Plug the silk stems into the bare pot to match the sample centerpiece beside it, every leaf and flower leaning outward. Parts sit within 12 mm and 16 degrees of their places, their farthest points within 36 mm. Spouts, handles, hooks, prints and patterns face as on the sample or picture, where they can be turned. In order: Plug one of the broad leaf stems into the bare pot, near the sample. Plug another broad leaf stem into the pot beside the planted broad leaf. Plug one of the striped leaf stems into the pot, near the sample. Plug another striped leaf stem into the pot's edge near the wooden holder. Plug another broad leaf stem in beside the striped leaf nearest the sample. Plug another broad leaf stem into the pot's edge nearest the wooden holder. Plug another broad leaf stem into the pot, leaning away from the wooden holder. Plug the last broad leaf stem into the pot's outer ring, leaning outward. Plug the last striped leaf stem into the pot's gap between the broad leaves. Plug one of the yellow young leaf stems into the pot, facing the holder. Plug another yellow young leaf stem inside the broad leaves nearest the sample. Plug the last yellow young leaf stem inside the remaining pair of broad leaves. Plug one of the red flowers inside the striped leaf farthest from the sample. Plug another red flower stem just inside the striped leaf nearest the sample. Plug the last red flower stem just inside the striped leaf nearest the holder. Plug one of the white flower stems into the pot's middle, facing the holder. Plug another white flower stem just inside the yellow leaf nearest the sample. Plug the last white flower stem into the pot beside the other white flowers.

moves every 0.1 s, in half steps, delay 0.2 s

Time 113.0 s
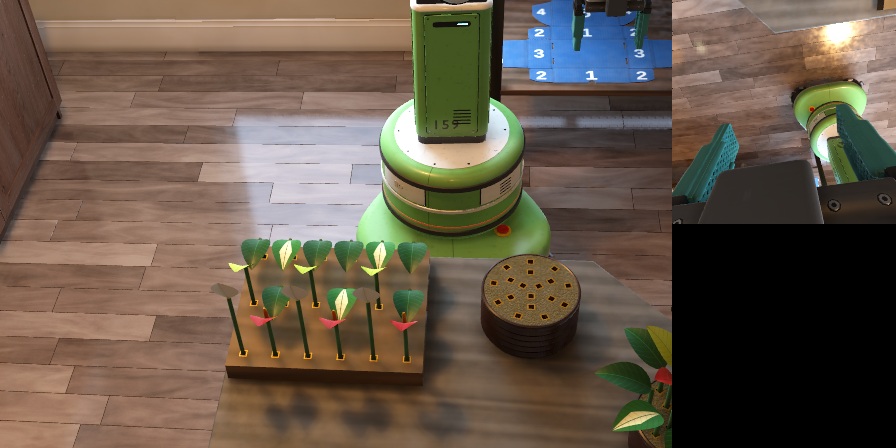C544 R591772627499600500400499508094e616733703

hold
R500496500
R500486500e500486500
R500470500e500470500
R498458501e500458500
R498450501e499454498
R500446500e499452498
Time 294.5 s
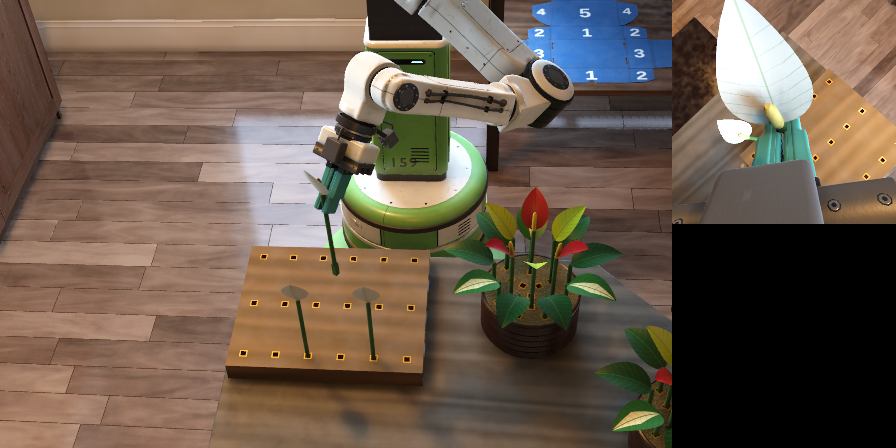C544 R467799566457579456429500570006e561787616

R602462517499538503500
R602464517500538500500
R603468519500538500500
R605472518500538500500
R607480517500538500500
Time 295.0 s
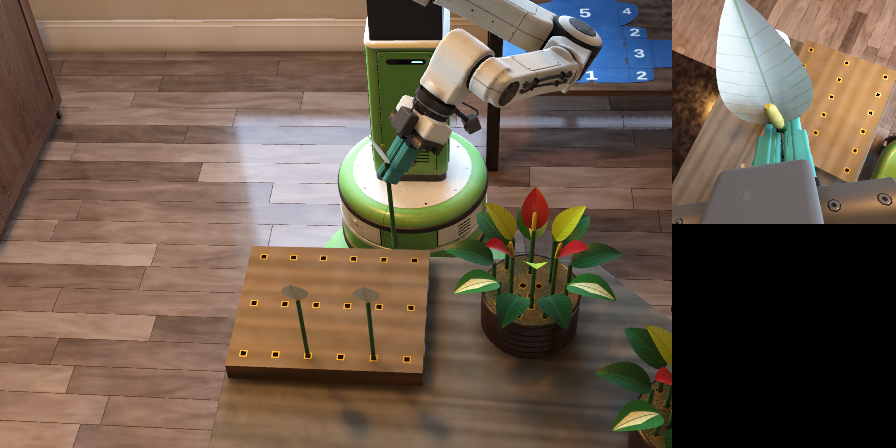C544 R494789572443578474458500591006e577781639

R608484516500538500500
R610492515501538502500e514474517
R611502512502540499500e515472510
R607516510502540499500e516462504
R598530506500538500500e523442503
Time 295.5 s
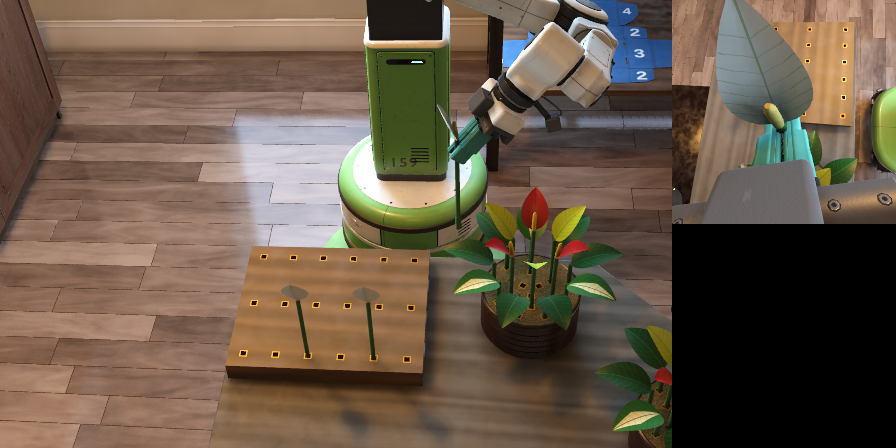C544 R523785576436577495492500600006e582777650

R587548503500538500500e523432496
R573562499500538500500e514444485
R556576498500538500500e505460469
R540586498499538498500e496486461
R523590500499538498500e490498459
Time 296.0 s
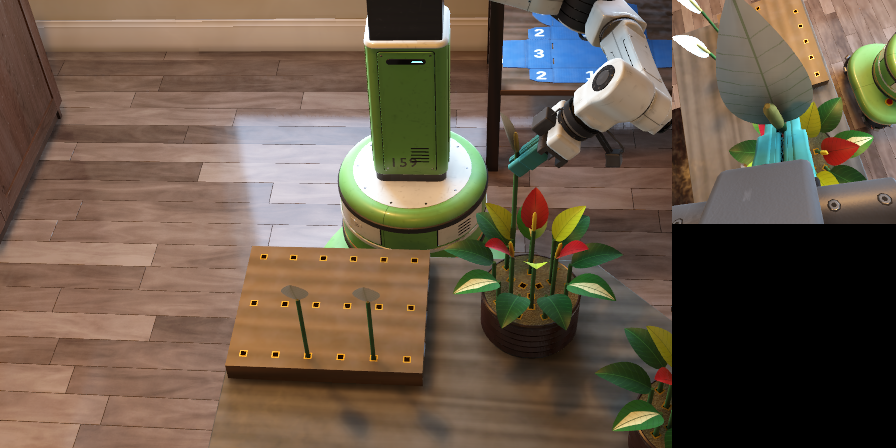C544 R546796577438576518527500596006e586763649

R512590505499538498500e488502456
R506582506499534498500e487510461
R501572506500526500500e486520471
R500554504500514500500
R498538501
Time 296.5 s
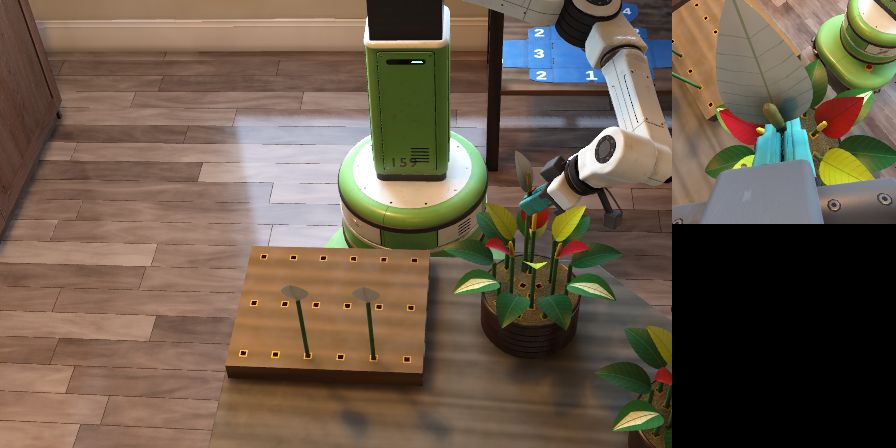C544 R551818578446576536555500583006e584762639

R498518501
hold
R500500500
hold
R500500500500502500500
R500504500
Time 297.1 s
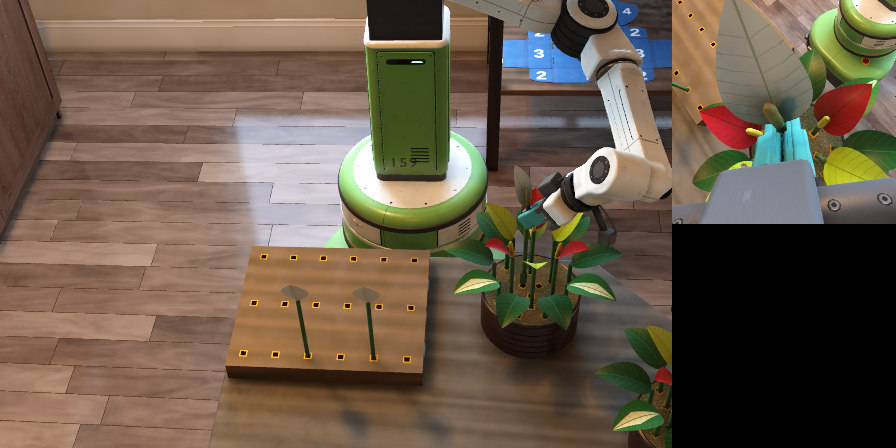C544 R551827578448576539560500580006e582766637

R500508500
R500510500
R500510500
R500510500
R500508500
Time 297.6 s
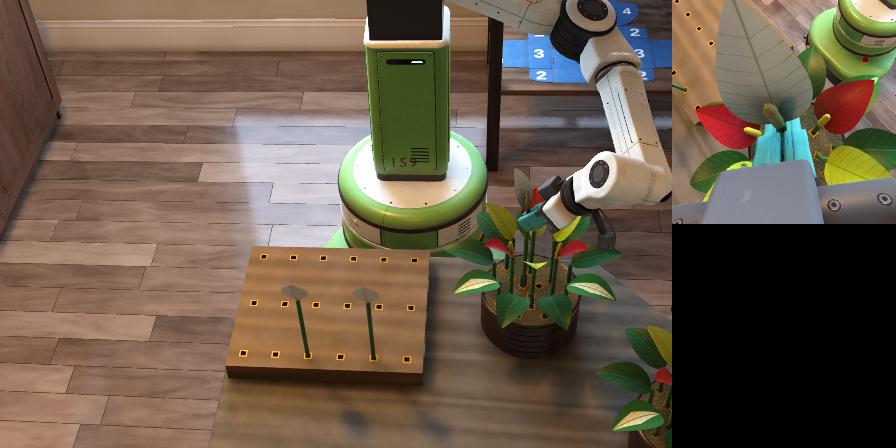C544 R551828578449576539561500579006e582767636

hold
hold
hold
R500514500499508498500
R500524500500514500500
R500530500499516498500
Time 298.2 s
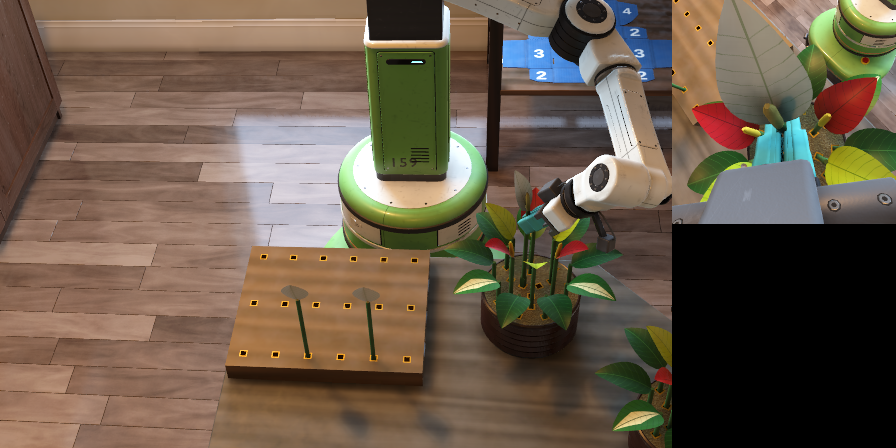C544 R551829578449576540561500579006e581768636

R501530502497514499500
R499530503
R498530501e496506498
R498522501
hold
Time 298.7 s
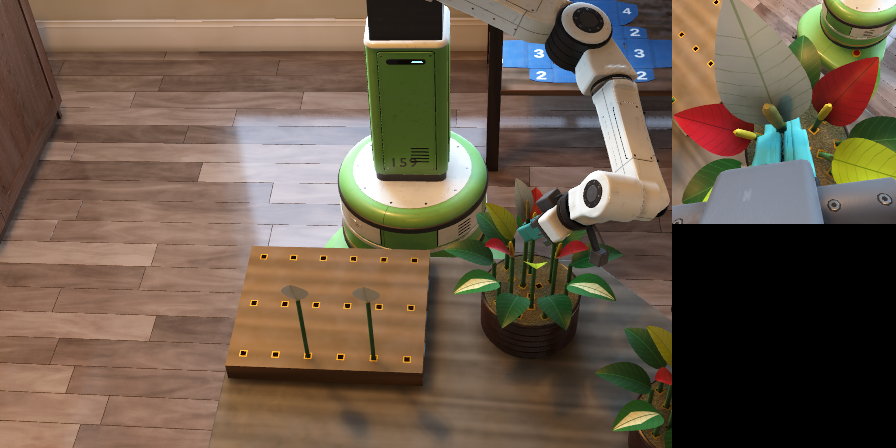C544 R551835578453576545570500572006e579770632

hold
R498508501499488498500
R500502500499478498510
R500502500499482498506
hold
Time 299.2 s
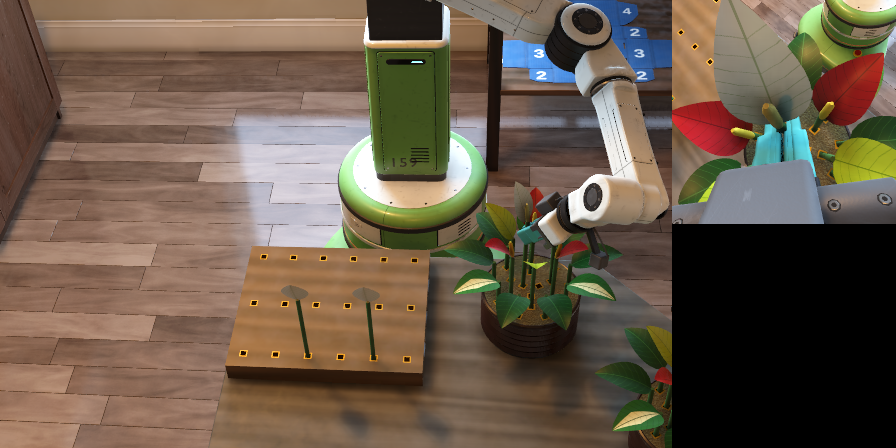C544 R551836578452576544567500574006e579770632

R500500500
hold
R505490497
R509482492
R515476489
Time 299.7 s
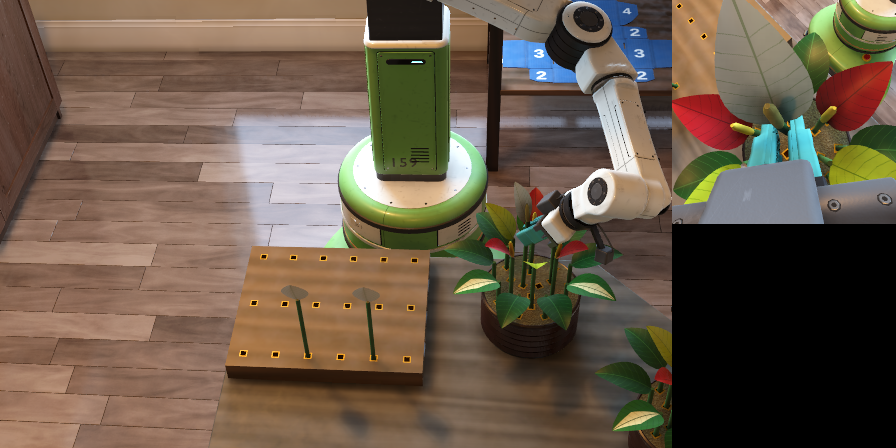C544 R551836578449576540561500579012e580771635

R520470486
R524462482
R524458477500498500514
R509458472500492500500e501474481
R489458469501484502500
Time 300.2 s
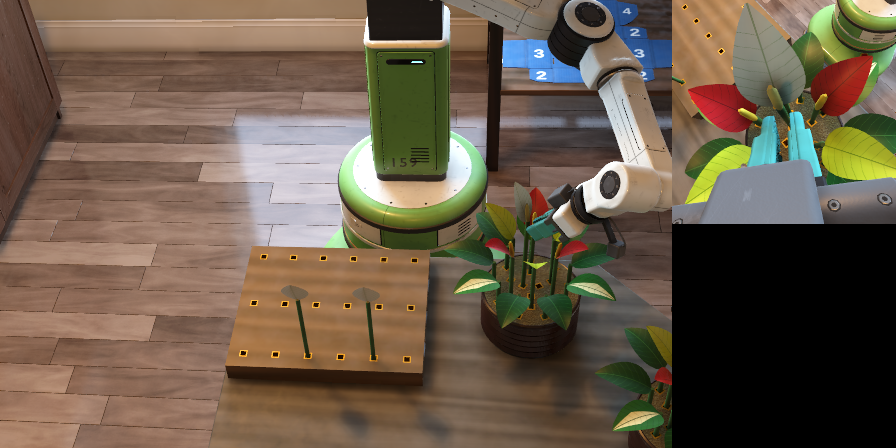C544 R556829575449576540561500579012e580767632

R466460469502476503500
R446464471502470503500
R429470476502466503500
R416474479503462505500e505516525
R404480486503462505500e505520529
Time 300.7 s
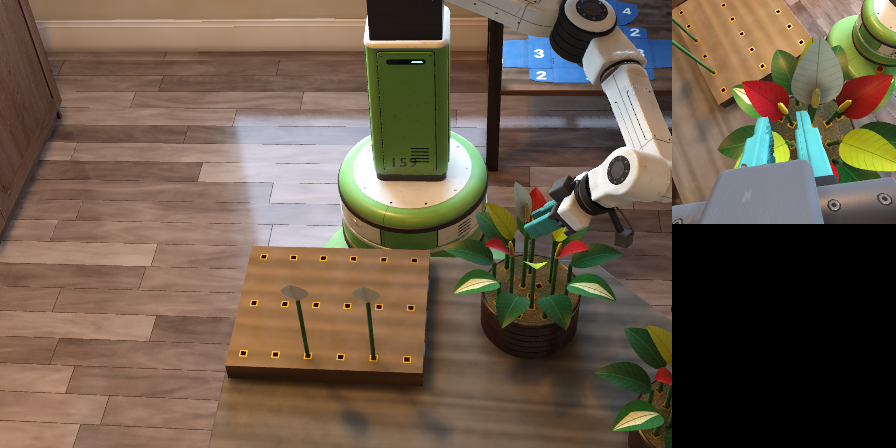C544 R551819567442575531547500588027e580764630

R396484491503462505500e503528533
R390490497501462506500e499536535
R388496498501462506500e496538533
R387502500501460506500e494538529
R388508502501462506500e491538524
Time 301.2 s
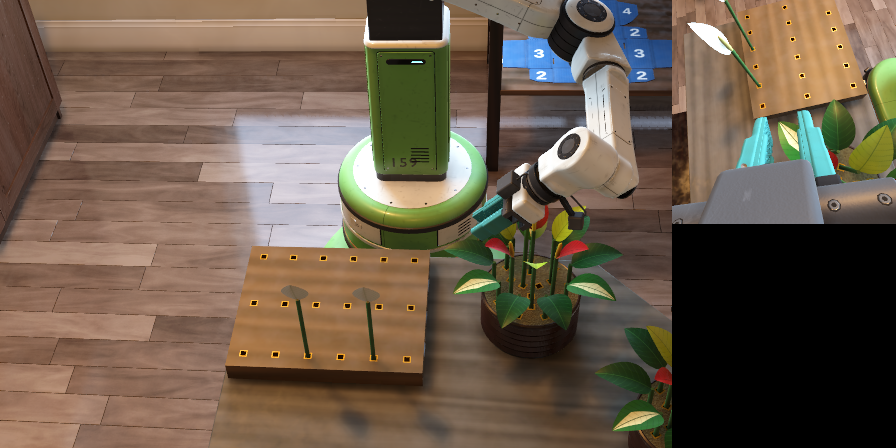C544 R528814563432572513518499598026e581770638

R389514504499462505500e488538519
R390520501499462505500e485536511
R393528502500462504500e482534501
R396534500500462504500e479534491
R399542496499462505500e474536483
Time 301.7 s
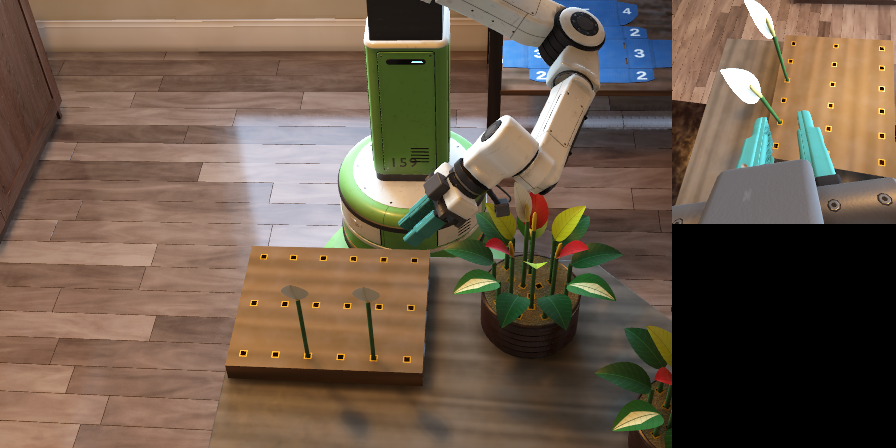C544 R495816563429569486479498598026e578780643

R402550494499466505500
R410558492499470505500
R417564488499472505500
R427562485499476503500
R436560481500482500500
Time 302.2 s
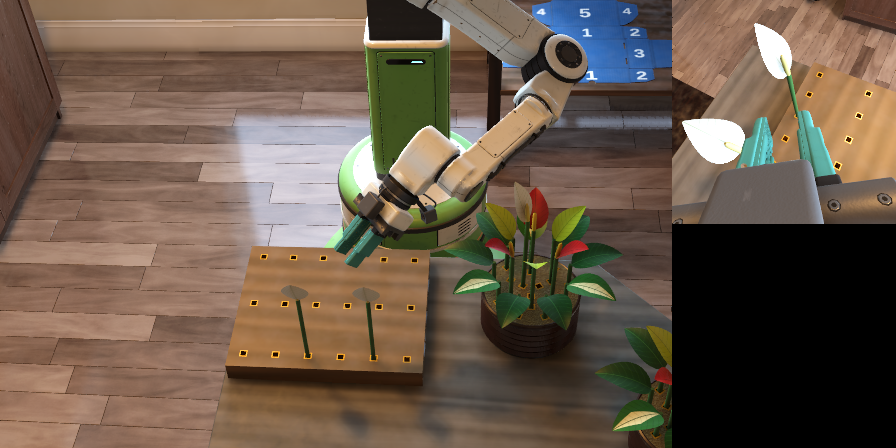C544 R468829562434565463449497586026e570791638

R450550478
R461540476
R472530479
R478524482
R484516488
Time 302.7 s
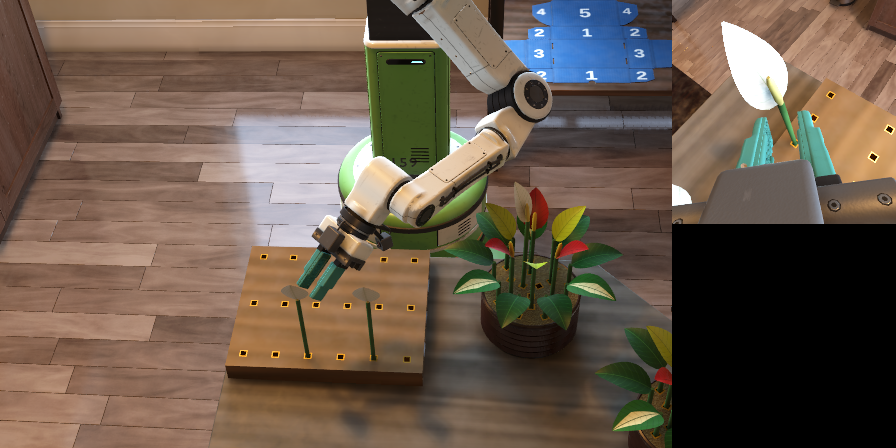C544 R452843557438564455439496579026e555805634

R491510492
R495504496
hold
hold
hold
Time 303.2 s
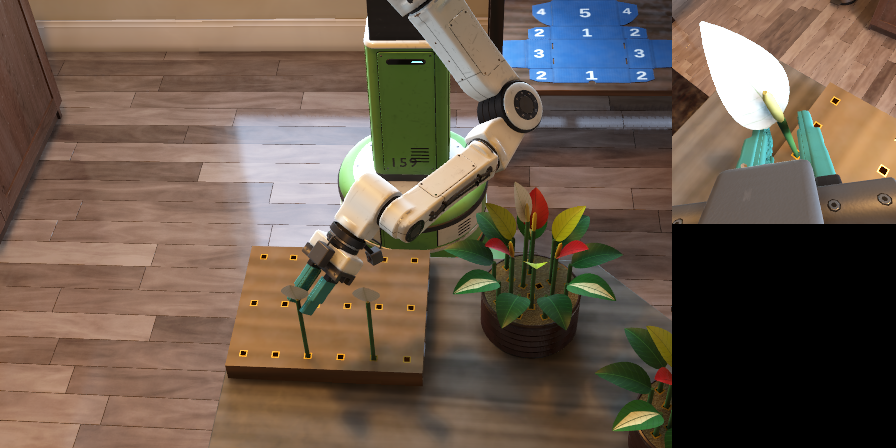C544 R448847554438564455439496579026e550807631

hold
hold
R501500502
hold
hold
hold
R500500500498500501473
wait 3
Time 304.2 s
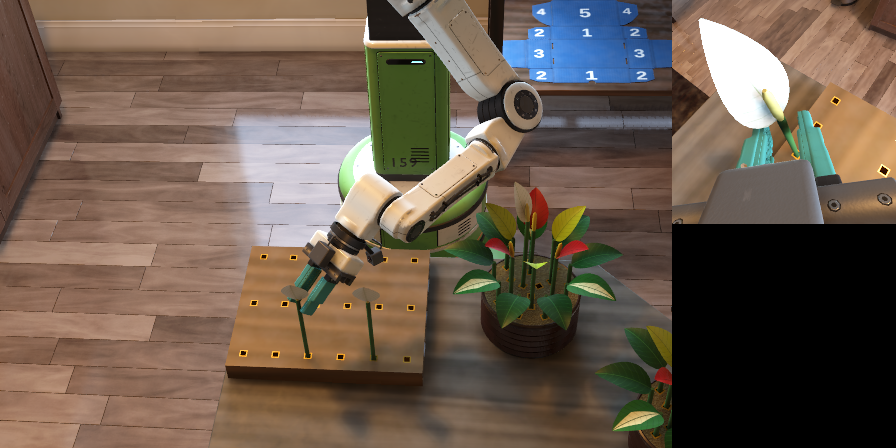C544 R449847554438564455439497579026e551807631

hold
hold
hold
hold
R500492500
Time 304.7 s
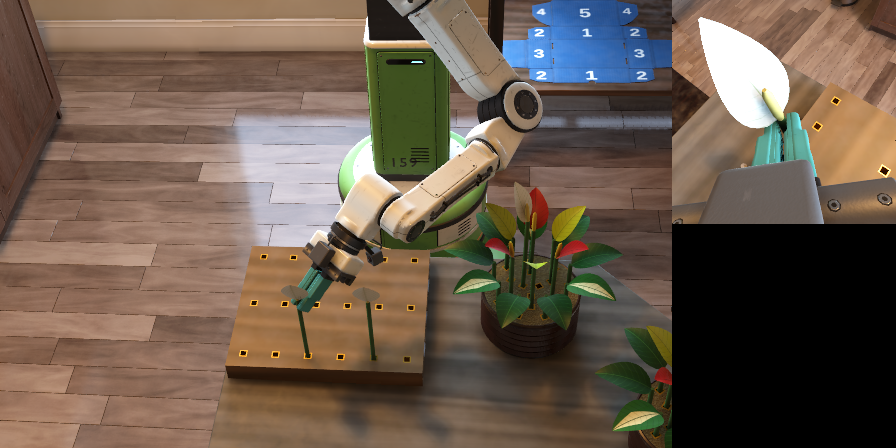C544 R449847554438564455439497579007e551808632

R500482500
R500470500
R500458500
R499444498
R501434497
R513428499
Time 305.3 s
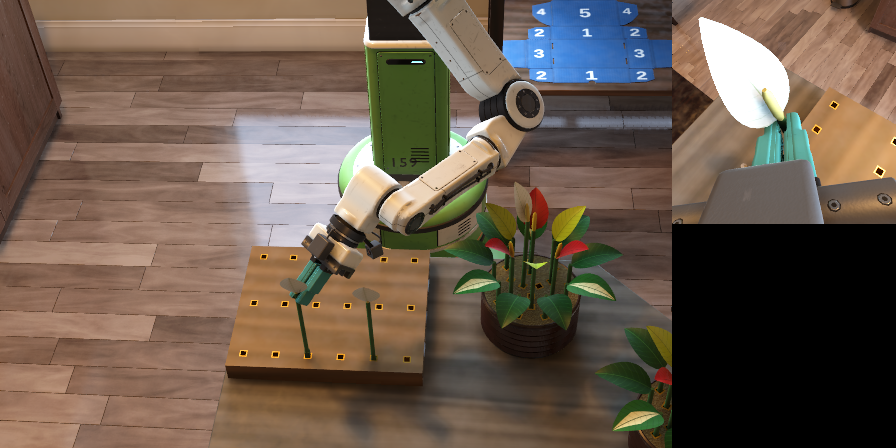C544 R449842554438564455439497579007e551806630

R536422502
R559418503
R574420504
R581424504
R585428504
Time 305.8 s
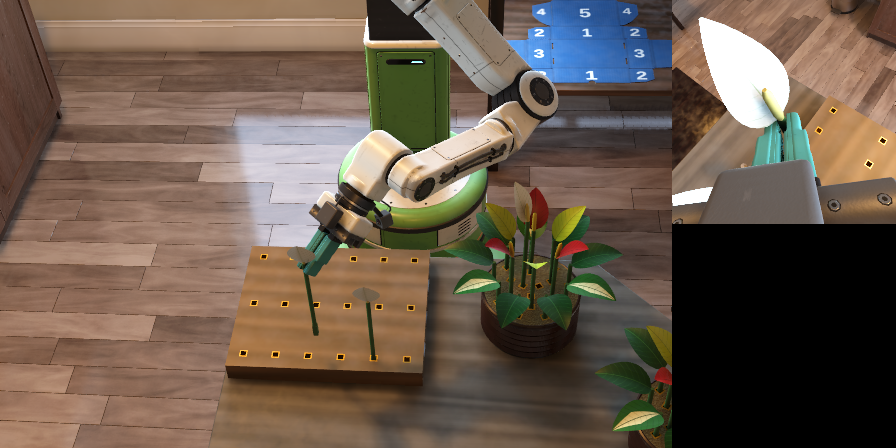C544 R456822554438564454439497579007e558799628

R588432505
R593436504
R593438504
R594440503
R597444504
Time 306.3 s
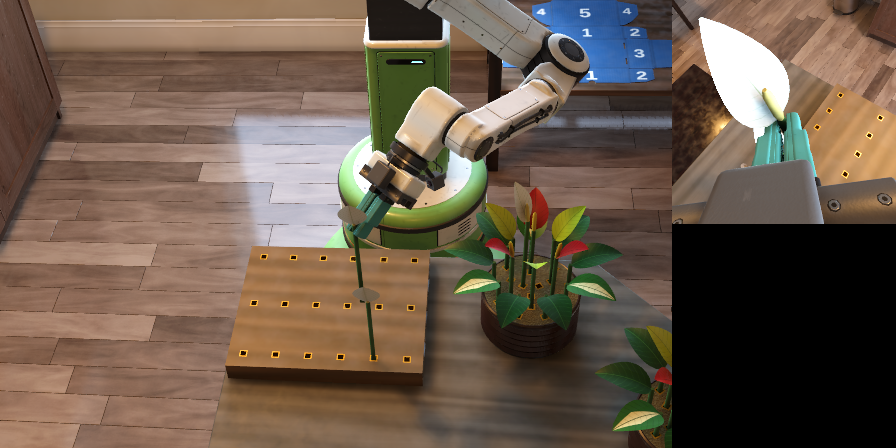C544 R477805555438564454439497579007e572787638

R600446505e530466548
R600450505e526468545
R601454507e520476544
R603460510e515484547
R605466514499500498500e512486544
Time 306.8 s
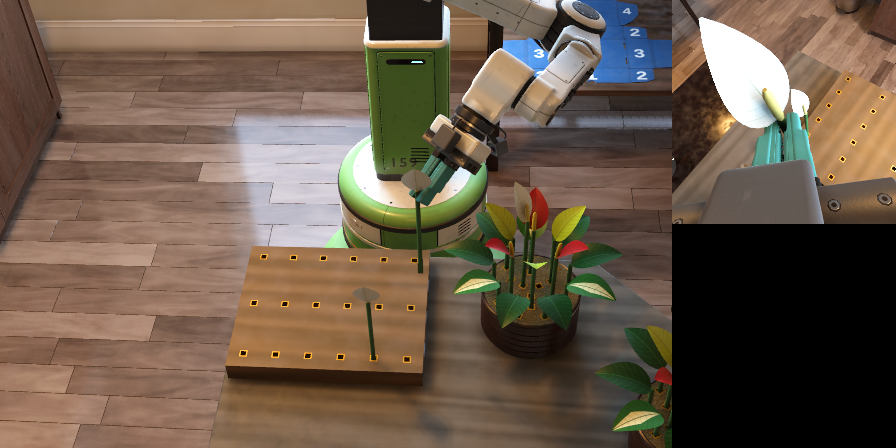C544 R506788556438564454439497579007e581778650

R607478517e508492546
R607492521e504496544
R603514526e499506547
R595538533e491520549
R581562536e482534549
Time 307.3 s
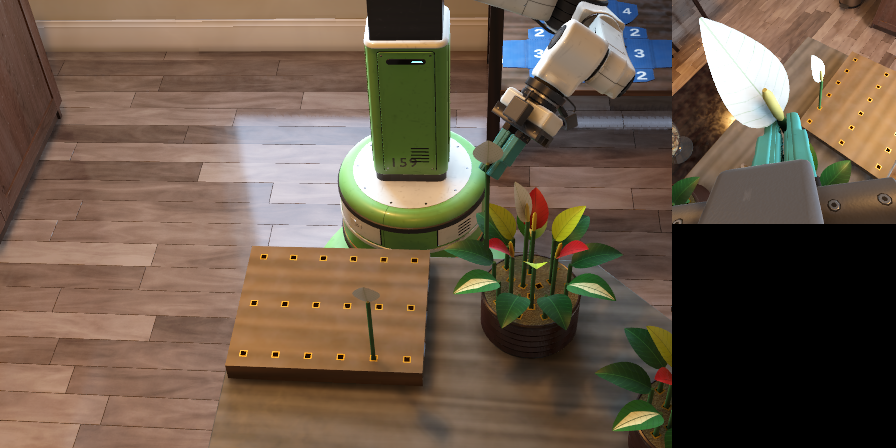C544 R534781560438564454439497579007e584775662

R562580536e476542546
R541596532500500500500e472548539
R525606523497500499500e467554531
R512604514497500499500e464554521
R501598506497502499500e463550512
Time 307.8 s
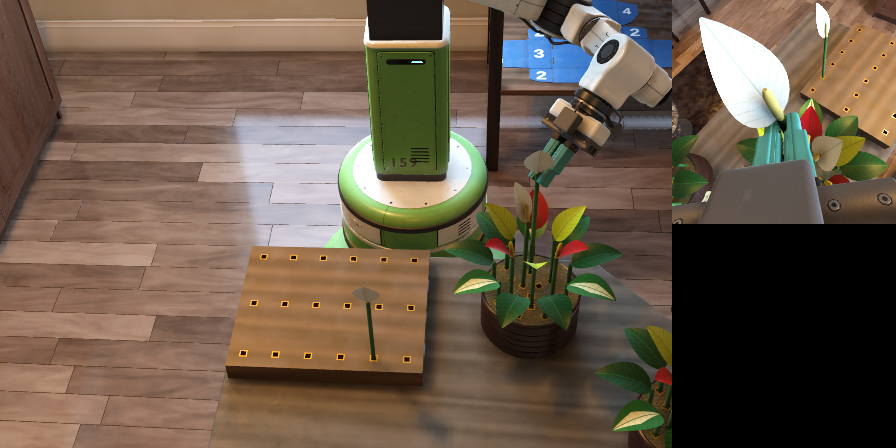C544 R554798569438563454439498579007e579784675

R495580503497502499500e469540506
R497554502497500499500e480526505
R500528500
R500512500
hold
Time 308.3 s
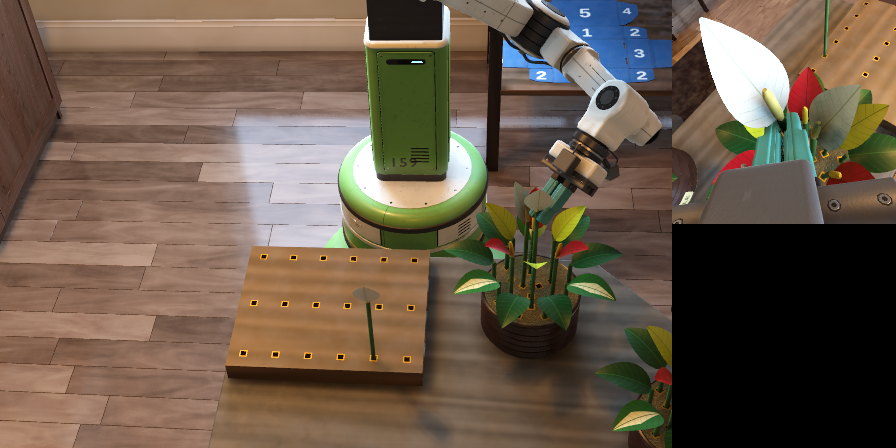C544 R554820571437562453440500580007e570796678

hold
hold
R499502498
R499506498501500502500
R499508498
R500510500
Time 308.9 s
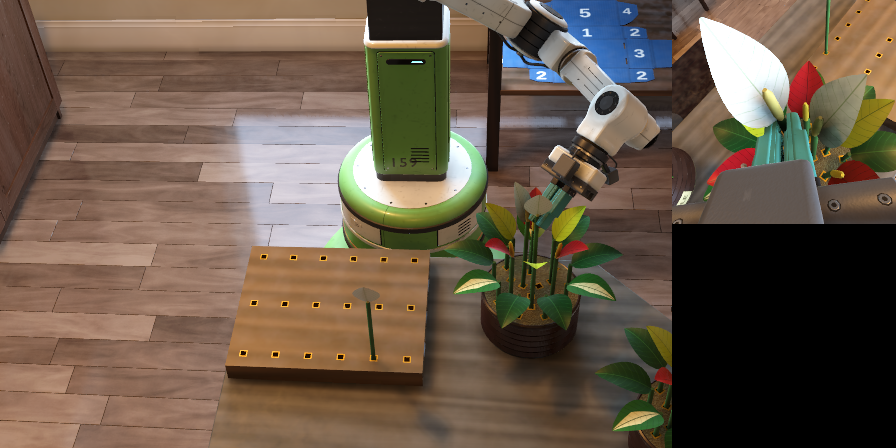C544 R554823571437562452439500580007e569797678

R500510500
R500508500
hold
hold
hold
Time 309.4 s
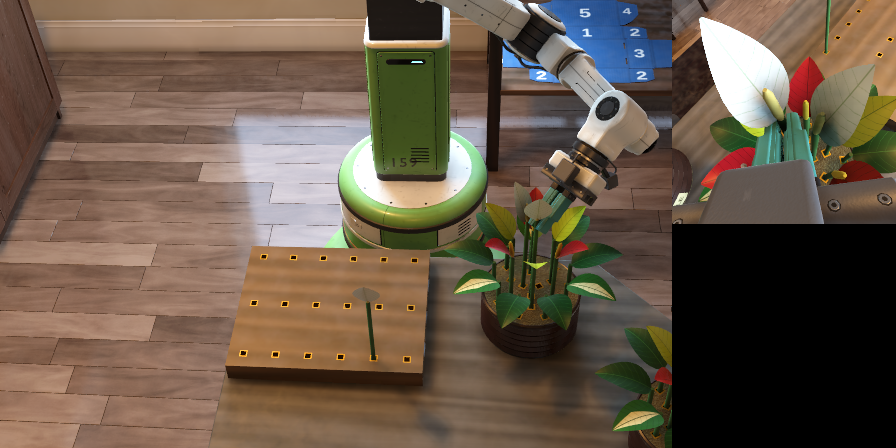C544 R554825571437561452439500580007e569798678

R498512501500508500500
R498522501500514500500
R500528500502516499500
R500530500502512499500
R497532499501508497500
R497530499
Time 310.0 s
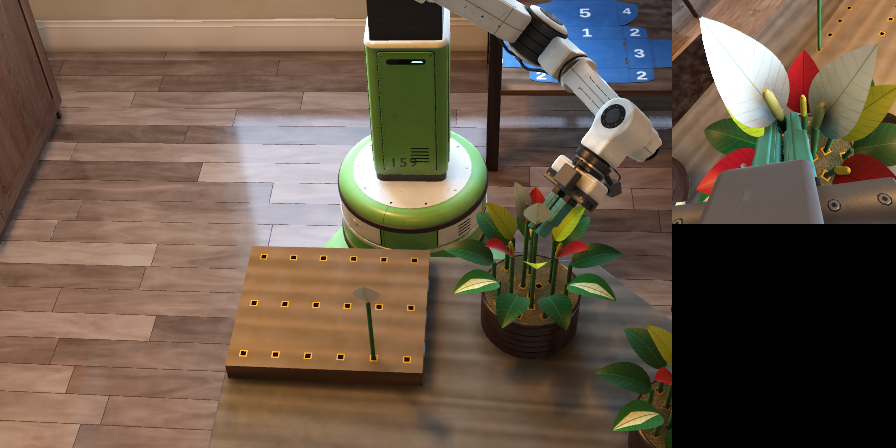C544 R554828571433561457446500584007e569798675

R497520499
hold
R497510499502500499500
hold
R497510499502498499500
R500504500502488499500e495504519
R500500500502478499510
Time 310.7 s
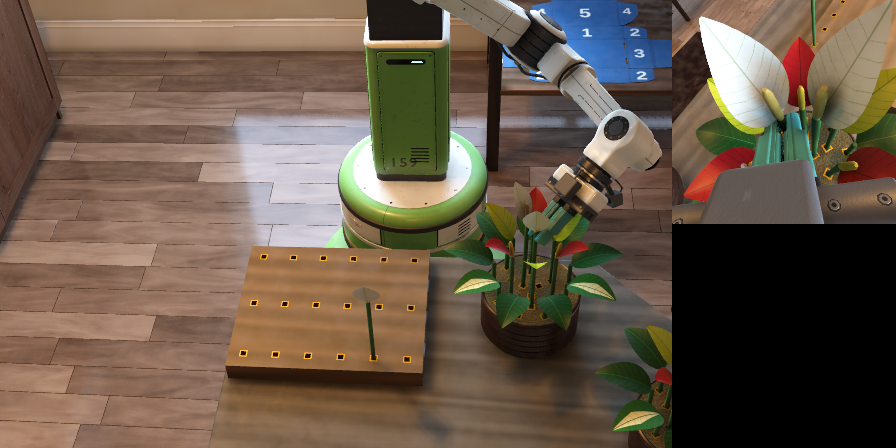C544 R554832571432560459449500586007e568799673

R500498500502482499506
hold
hold
R501498502
hold
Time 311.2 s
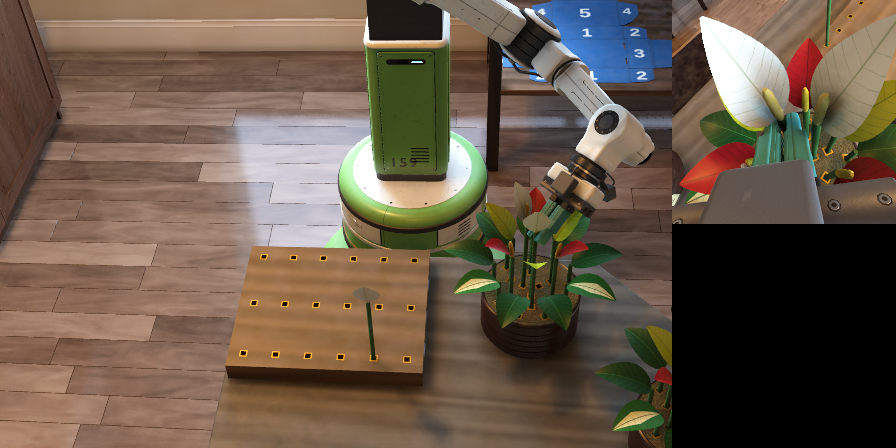C544 R554832571437561452439500580007e566801677

R501500502
R505494504
R512488509
R518480515
R523476519
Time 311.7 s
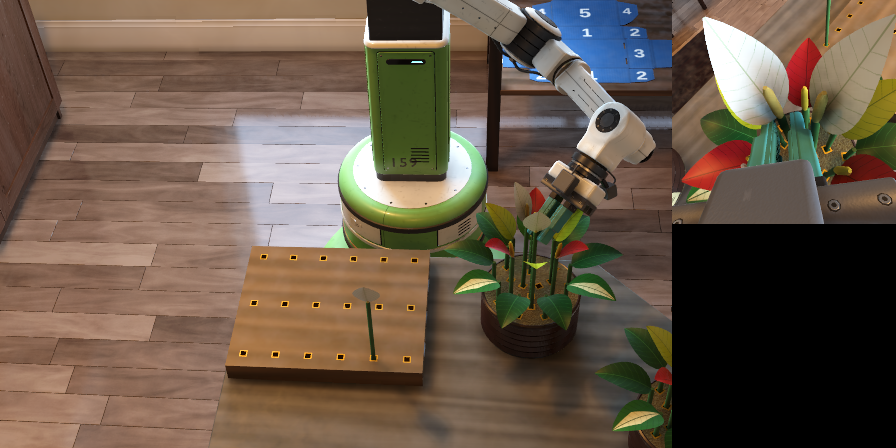C544 R555832571437561452439499580013e567801678

R530470524
R533464525501498497513
R523458519507492489500e521466525
R509454511515484482500e528454525
R497452502519480477500e535444517
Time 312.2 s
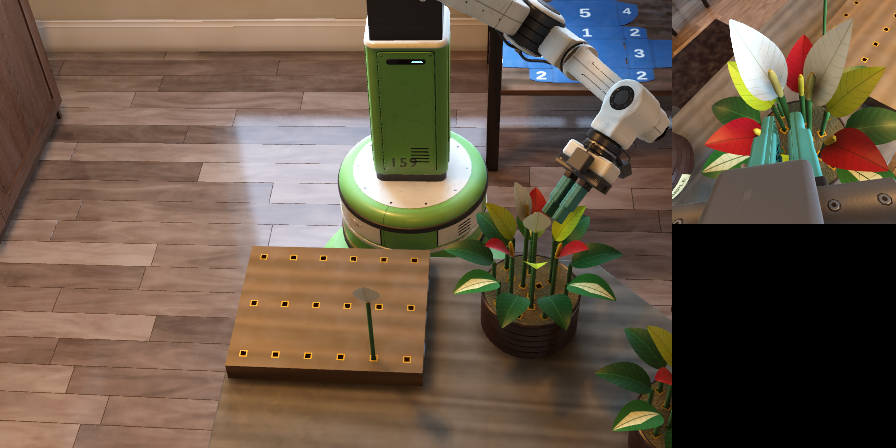C544 R562824577439563452438500579013e569797681

R484450496522478478500
R470448487522478478500
R459450480523478480500
R447458473523478480500
R439466466526478481500
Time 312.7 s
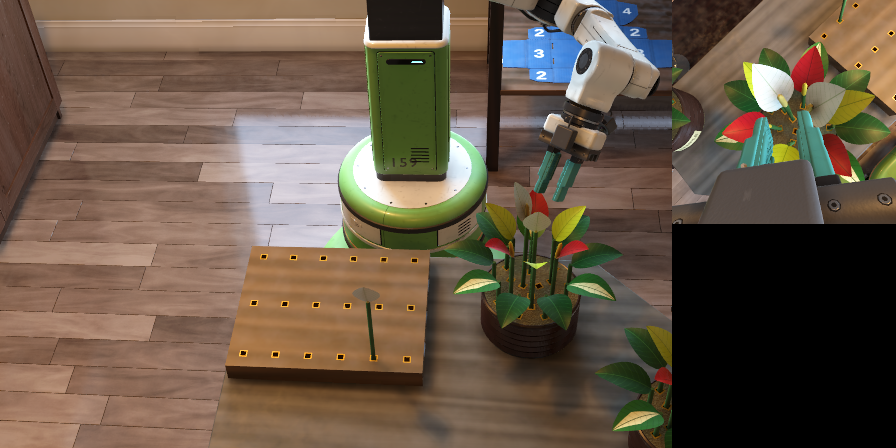C544 R558811576462582456424500566026e578782683

R431478461527478482500e533426389
R427490454528476484500e520430371
R424504449526476485500
R421516446527478487500
R420526445530478487500
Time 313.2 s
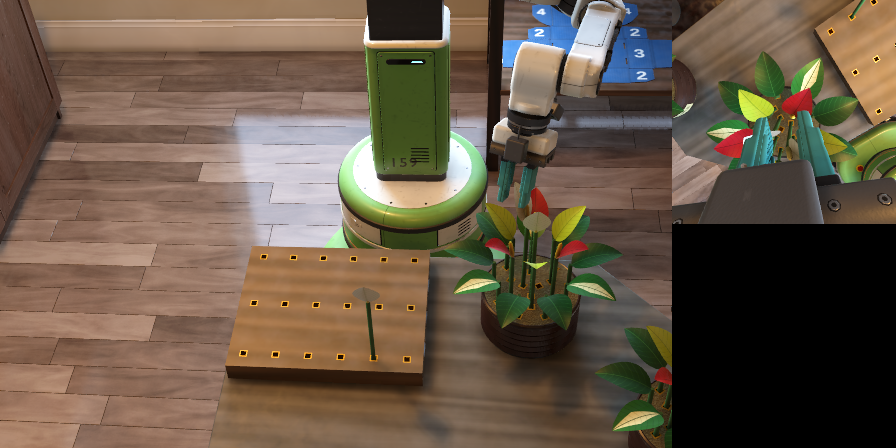C544 R541805566485595473413500549026e588763658

R419532443530478487500
R419538443528478488500
R421542446529478490500
R420548449530478492500e409506382
R420552454530478492500
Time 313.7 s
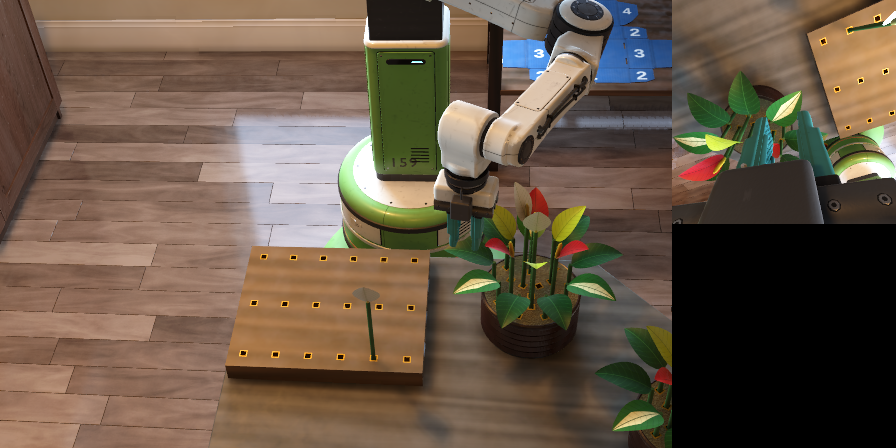C544 R522812552499600495405500532026e576757618

R421554460531478494500
R422556464530478496500
R424556472530478496500
R427556485530478496500
R432552498530478499500
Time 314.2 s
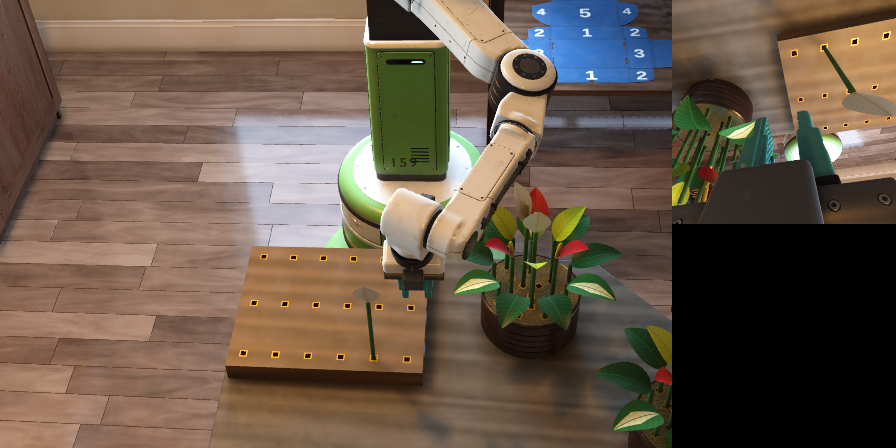C544 R499827539503596528400501510026e549762591

R439550510531478501500
R448546523531478501500
R457544529527480503500
R475542533515488503500
R491542533
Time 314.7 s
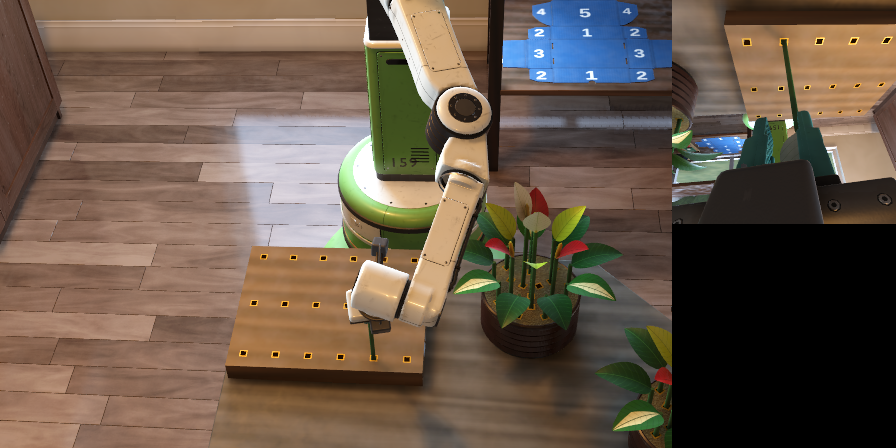C544 R482841542495584554401501490026e522771582

R497536527e516518512
R498530520
R499522514
R500516512
hold
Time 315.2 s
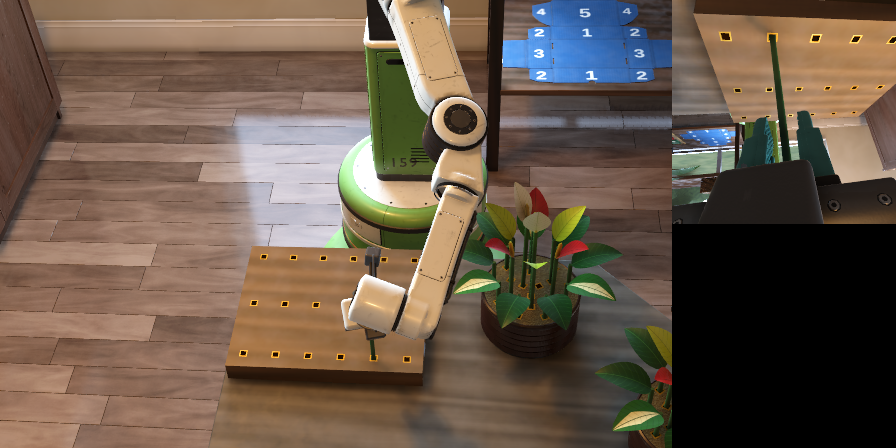C544 R479851549493581558401501487026e521778584

R499500503
hold
hold
R500500500500500500474
hold
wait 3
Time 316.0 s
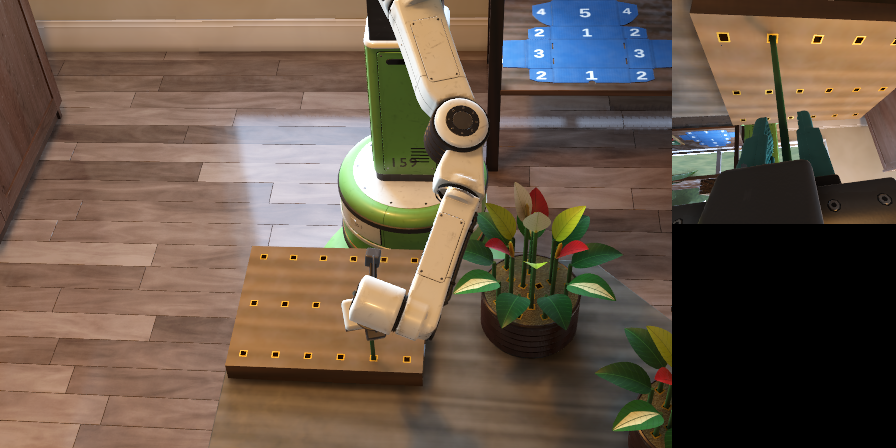C544 R479852550493581558401501486026e521780585

hold
hold
hold
R500496500
R500488500
R500476500
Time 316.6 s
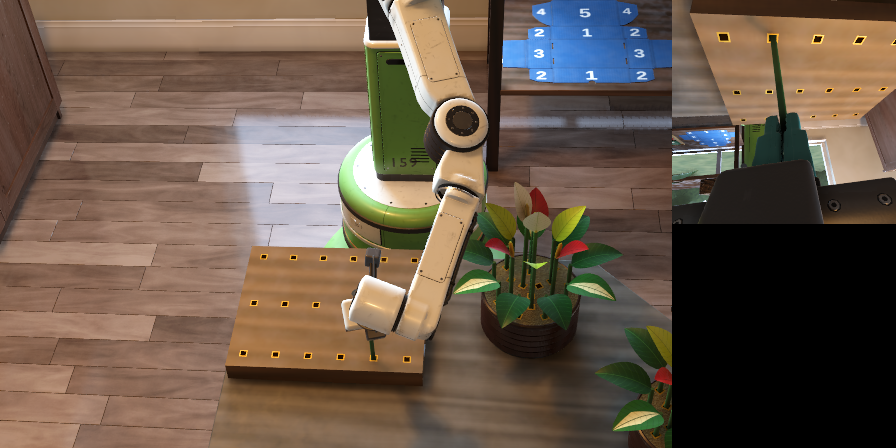C544 R479852550493581558401501486006e521780585

R500462500
R500450500
R499440498
R502432499502498499500e522468494
R513424502502486499500e544458500
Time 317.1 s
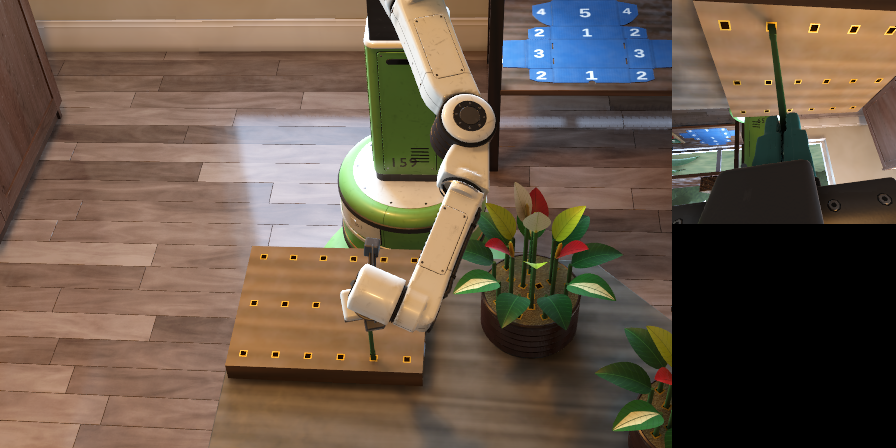C544 R479846550493582557401501486006e525777585

R525418507500474500500e569452511
R537414511498466501500e585454523
R545414518500462500500e589464534
R553414520501462502500e591460542
R559414519501462502500e590450548
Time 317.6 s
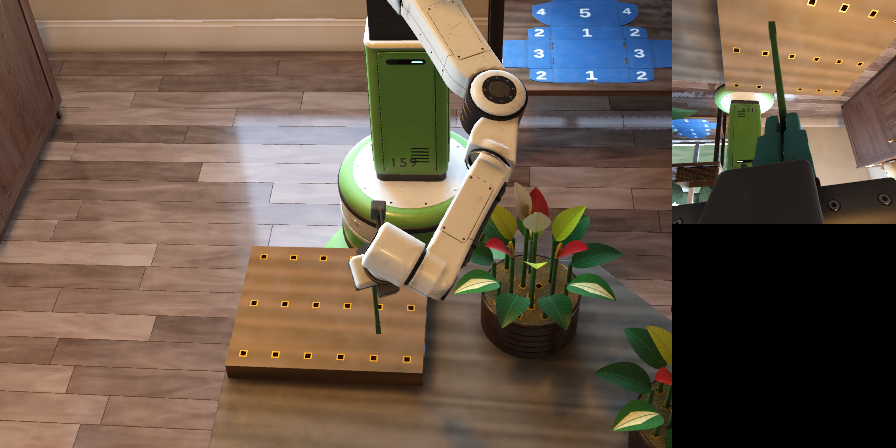C544 R484824551484582555404501470006e539766587

R565414520500462500500
R569418523500462500500
R573422523500462500500
R576426523500462500500e569470571
R578430524500462500500e563472572
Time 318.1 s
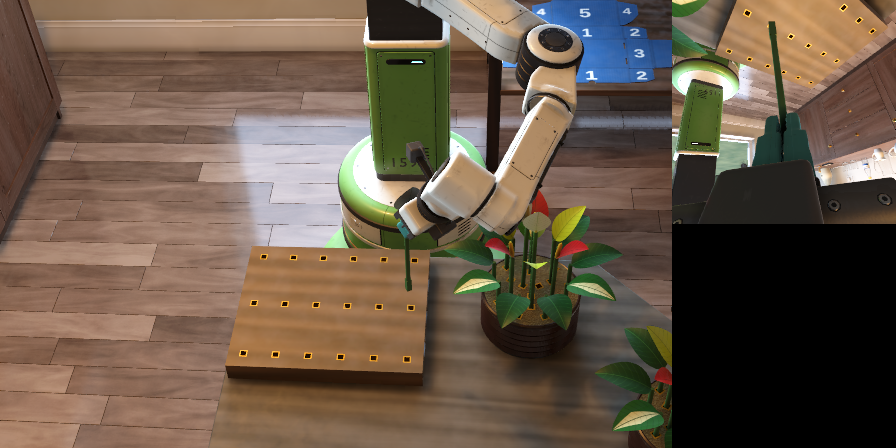C544 R500801556466582545421501439006e562756601

R579434526500462500500e554486573
R582438527500462500500e548500579
R588442528500462500500e540504574
R590448529500462500500e536502574
R591454530500462500500e533494578
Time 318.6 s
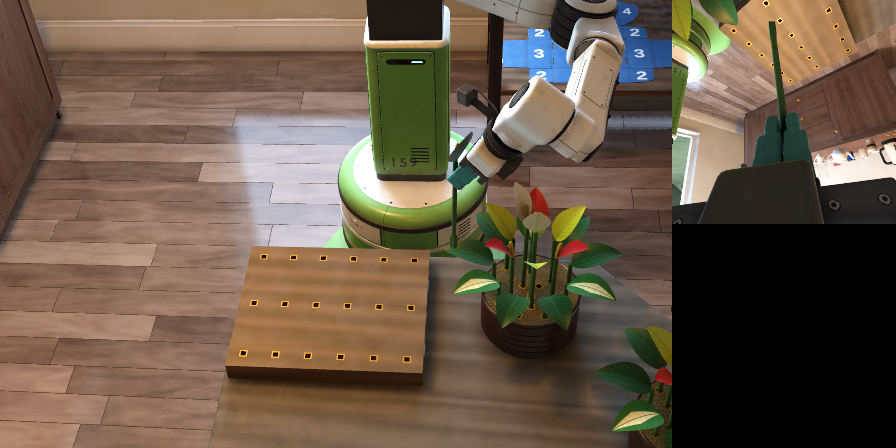C544 R521783562452583530448500415006e579751621

R591466533500462500500e532484583
R589478534499462498500e529474587
R581496532501462497500e525466587
R571512531502462499500e518482587
R557536527500462500500e510510582
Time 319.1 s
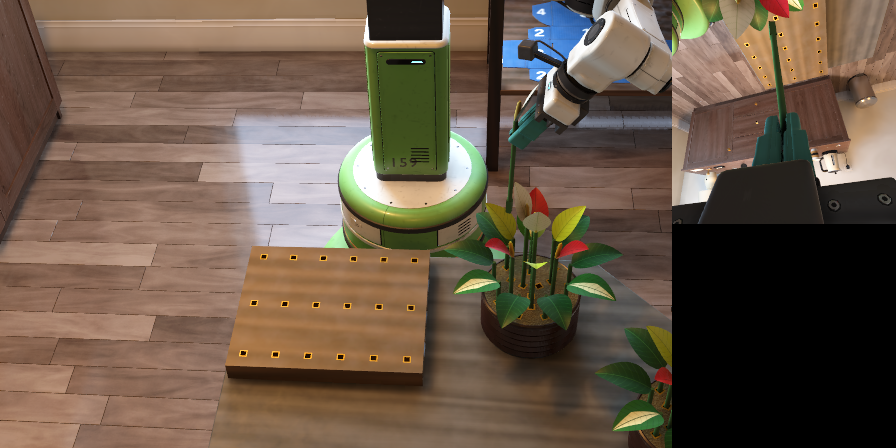C544 R546772571445583510481500402006e588748643

R542558524499462498500
R524578518499464498500
R511594512500464500500
R501602506500462500500
R495608503499460498500
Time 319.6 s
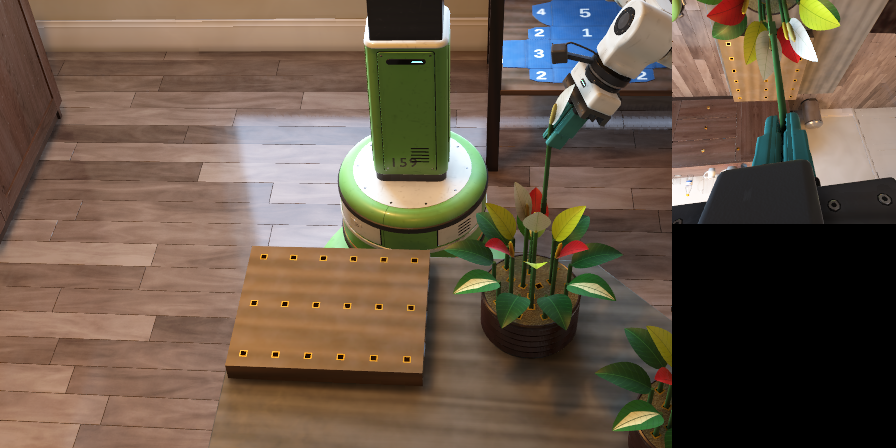C544 R560784577446584491517500401006e590752664

R495608499499462498500
R497604495499464498500
R500592496502466499500
R503580498502472499500
R505560497499484498500
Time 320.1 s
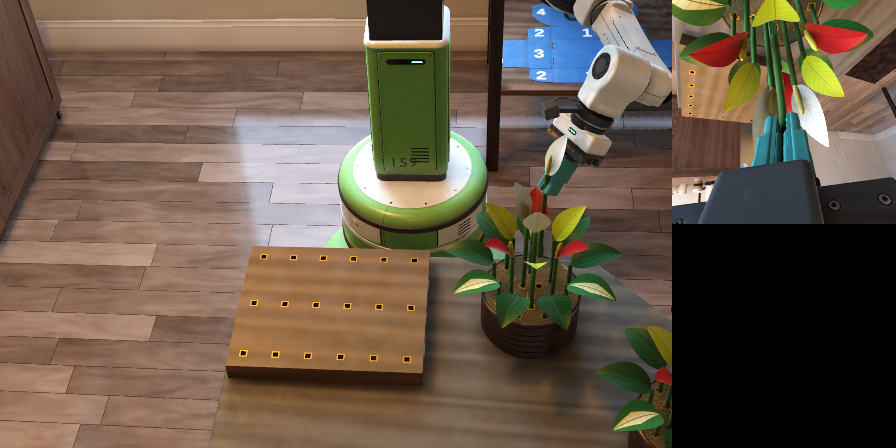C544 R559813578453584473550500413006e584772676

R502540499e491516505
R500518500
hold
hold
hold
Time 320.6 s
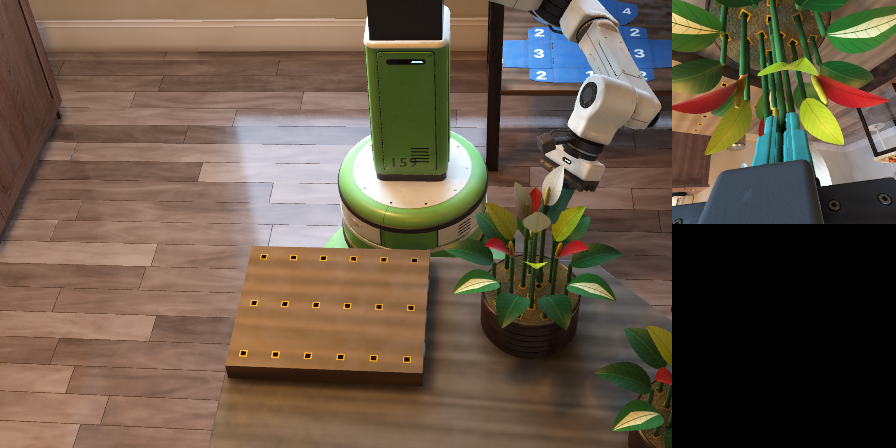C544 R559827577457584467561500421006e581779679

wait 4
R497500499501500502500
R496504500
R496506500
R498508501
R500508500
R500510500
